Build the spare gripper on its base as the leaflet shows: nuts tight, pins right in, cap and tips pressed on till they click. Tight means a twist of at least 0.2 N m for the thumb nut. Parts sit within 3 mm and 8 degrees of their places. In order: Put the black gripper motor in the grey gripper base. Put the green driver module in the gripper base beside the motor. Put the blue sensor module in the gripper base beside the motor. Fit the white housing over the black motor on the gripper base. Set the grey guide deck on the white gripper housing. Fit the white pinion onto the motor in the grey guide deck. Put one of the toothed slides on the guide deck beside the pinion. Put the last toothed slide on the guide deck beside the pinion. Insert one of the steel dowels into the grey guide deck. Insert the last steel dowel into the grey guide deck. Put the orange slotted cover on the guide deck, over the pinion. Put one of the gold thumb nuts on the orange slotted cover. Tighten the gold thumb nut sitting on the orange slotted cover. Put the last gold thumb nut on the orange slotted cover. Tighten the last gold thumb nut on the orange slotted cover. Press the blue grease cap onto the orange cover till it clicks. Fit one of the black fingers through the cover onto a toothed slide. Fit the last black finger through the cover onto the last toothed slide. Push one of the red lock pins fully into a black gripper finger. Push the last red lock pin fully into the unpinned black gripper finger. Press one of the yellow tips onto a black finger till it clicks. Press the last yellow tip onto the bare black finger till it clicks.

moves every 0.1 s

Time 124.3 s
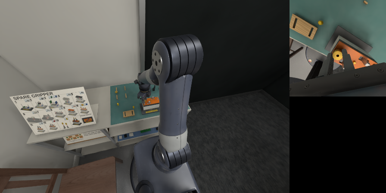C552 R501654357500600500557499582024e523534303 E487552

R501500500500559501500
R501500500500559501500
R501500500500559500500
R501500500500559500500
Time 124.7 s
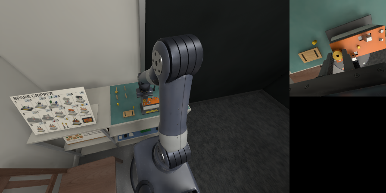C552 R501654357500600500600500508024e523534303 E487552

R501500500500559500500
R501500501500559500500
R501500501500560500500
R501500500501559500500
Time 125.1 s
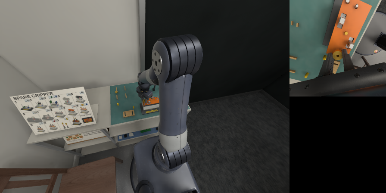C552 R501654357500600500569500428024e523534304 E487552

R501500500501559500500
R501500500500559501500
R501500500500559501500
R501500500500559500500
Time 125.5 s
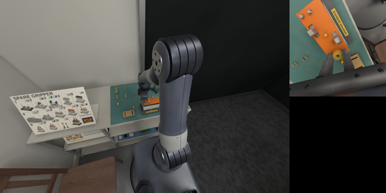C552 R501654357500600500488500401024e523534304 E487552

R501500500500559500500
R501500500500557500500
R501500500500546500500
R501500500500534500500
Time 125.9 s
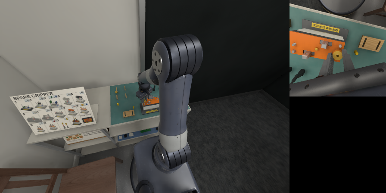C552 R501654357500600500423500436024e523534304 E487552

R501500500501518500500
R501500500501506500500
hold
hold
R501500500500500500510
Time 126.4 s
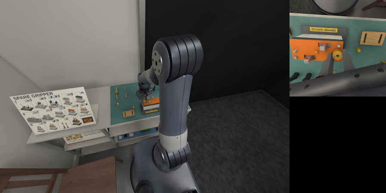C552 R501654357500600501417501445023e523534303 E487552

R501500500500500500507
hold
hold
R502501500500493500500
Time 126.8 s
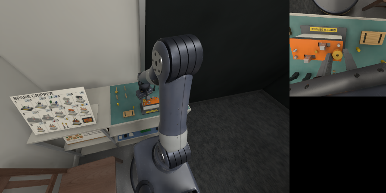C552 R501653357500600501417501445030e523534303 E487552

R502501500500481500500
R501501500500467500500
R501501499500453500500
R501501499500445500500
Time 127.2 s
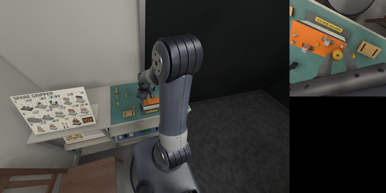C552 R501654357500600501451501413030e523534303 E487552

R502501500500442500500
R502501500499441500500
R501501500499442500500
R501500500500441500500
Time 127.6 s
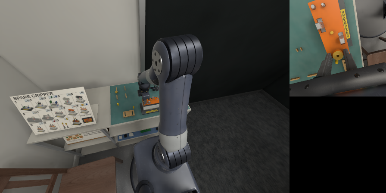C552 R501654357500600500536500407030e523534304 E487552

R501500500500441500500
R501501500500441500500
R501501500500442500500
R502501499500441500500
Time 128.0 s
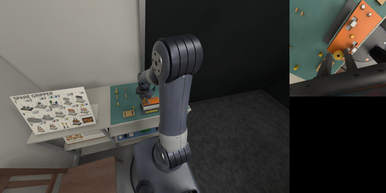C552 R501654357500600501595500470030e523534303 E487552

R502501499500441500500
R501501500500441500500
R501500500500441500500
R501500500500442500500
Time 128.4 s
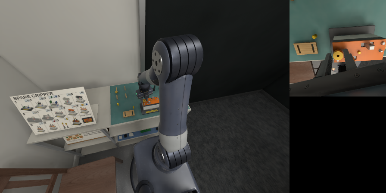C552 R501654357500600501584500554030e523534303 E487552

R502501500500441500500
R502501500500441500500
R501501500500441500500
R501501500500441500500
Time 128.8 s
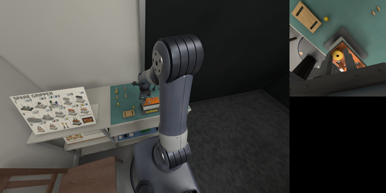C552 R501654357500600501511499599030e523534303 E487552

R501501500500441500500
R502500500500441500500
R502500500500442500500
R501501500500442500500
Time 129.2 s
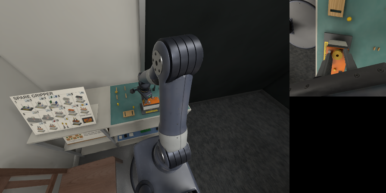C552 R501653357500600500430500572030e523534304 E487552

R501501499501441500500
R501501499501448500500
R502501500500460500500
R501501500500475500469
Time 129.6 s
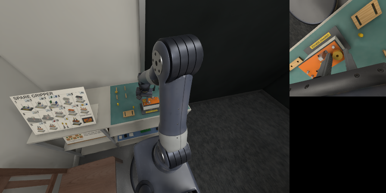C552 R501654357500600500400500503030e523534304 E487552

R501500500500489500500
hold
hold
hold
hold
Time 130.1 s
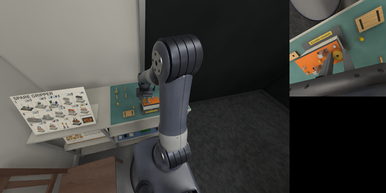C552 R501654357500600500400500493024e523534304 E487552

R501500500500507500500
R501500500500519500500
R501500500500533500500
R501501500500547500500
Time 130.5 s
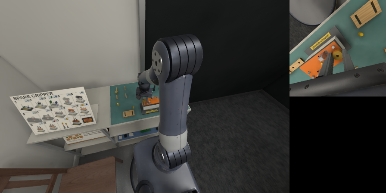C552 R501654357500600500402500520024e523534303 E487552

R501501500500556500500
R501501500500558500500
R501501500500559500500
R501501500500559500500
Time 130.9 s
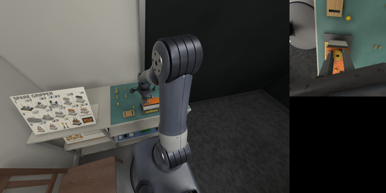C552 R501654357500600500452500588024e523534304 E487552

R501501500500559500500
R501501500500559500500
R501501500500559500500
R501501500500558500500
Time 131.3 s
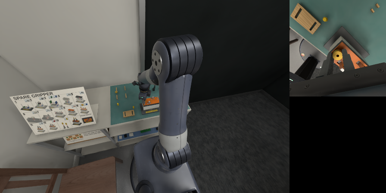C552 R501654357500600500537500593024e523534304 E487552

R501501500501559500500
R501501500501559500500
R501501500500558501500
R501501500500559501500
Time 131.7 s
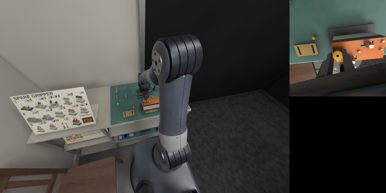C552 R501654357500600500595500530024e523534304 E487552

R501500500500559500500
R501500500500559500500
R501501500500559501500
R501501500500560501500
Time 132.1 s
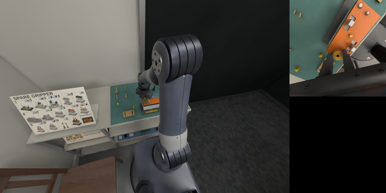C552 R501654357500600500584500445024e523534304 E487552

R501501500500560500500
R501500500500558500500
R501500500500558500500
R501500500500560500500
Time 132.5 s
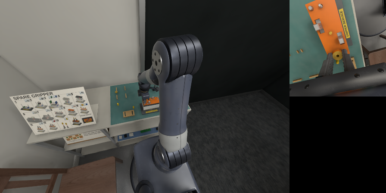C552 R501654357500600500510500401024e523534304 E487552

R501500500500559500500
R501501500500558500500
R501500500500553500500
R501500500500540500500
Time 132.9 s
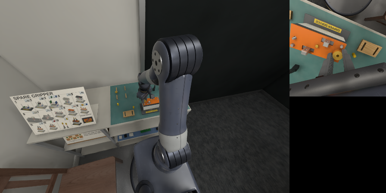C552 R501654357500600500432500427024e523534304 E487552

R501500500500526500500
hold
hold
R501500500501500500500
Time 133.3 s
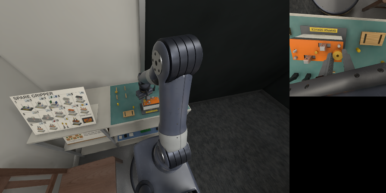C552 R501654357500600500417500444024e523534304 E487552

hold
R501500500500500500500
R501500500500500500510
R501500500500500500507
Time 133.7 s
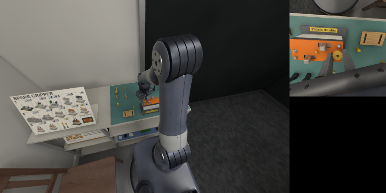C552 R501654357500600501417500444030e523534304 E487552

hold
hold
R502501500500493500500
R502501500500482500500
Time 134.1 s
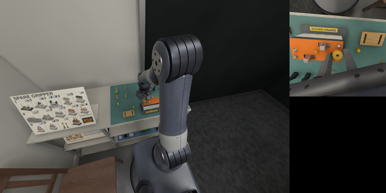C552 R501654357500600501419501441031e523534304 E487552

R501501500500467500500
R501501500500453500500
R501501500500444500500
R501501499500442500500
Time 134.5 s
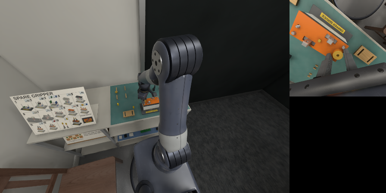C552 R501654357500600501471501404031e523534304 E487552

R501501499500441500500
R502501500500441500500
R502501500499442500500
R501500500499441500500
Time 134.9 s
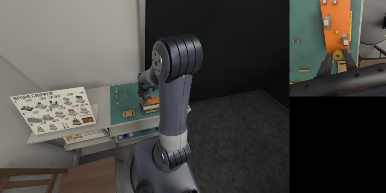C552 R501654357500600501556500417031e523534304 E487552

R501500500500441501500
R501501500500441501500
R502501500500441500500
R501501500500440500500
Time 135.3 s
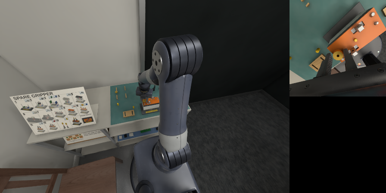C552 R501654357500600500600500491031e523534304 E487552

R501501500500442500500
R501501500500441500500
R502500499500440500500
R502500499500441500500
